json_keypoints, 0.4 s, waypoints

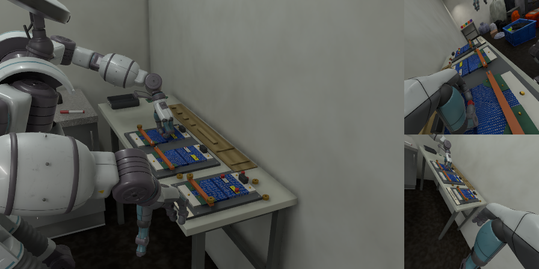R 297 -532 195, 0 0 -100, 83 56 0, 119, tips 21 -14 152, 30 130 154, 6 130 155. L 626 340 10, 1 -3 -100, -19 98 -3, 3, tips 24 -41 133, 27 -73 136, 9 -54 93. Base. Camera 41 -1286 824, 39 82 -42, 91 -42 2
{"right": {"points": [296.2, -532.4, 315.0, 239.2, -571.1, 194.6, 354.0, -492.8, 195.3], "thumb": [21.3, -13.6, 151.9], "index": [29.9, 129.6, 153.6], "middle": [5.8, 130.3, 154.5]}, "left": {"points": [624.5, 343.1, 130.1, 623.5, 350.7, 9.8, 627.7, 328.4, 10.5], "thumb": [24.0, -40.5, 133.4], "index": [26.7, -72.7, 136.0], "middle": [8.6, -54.5, 92.8]}, "base": [0.0, 0.0, 0.000]}

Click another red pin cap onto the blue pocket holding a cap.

{"right": {"points": [296.4, -532.3, 315.1, 239.4, -571.0, 194.8, 354.2, -492.7, 195.4], "thumb": [21.2, -13.5, 151.9], "index": [30.0, 129.5, 153.6], "middle": [5.7, 130.2, 154.5]}, "left": {"points": [624.5, 343.1, 129.0, 623.7, 349.6, 8.8, 627.5, 329.6, 9.4], "thumb": [24.9, -43.8, 131.8], "index": [27.9, -69.7, 134.1], "middle": [8.7, -54.6, 86.8]}}
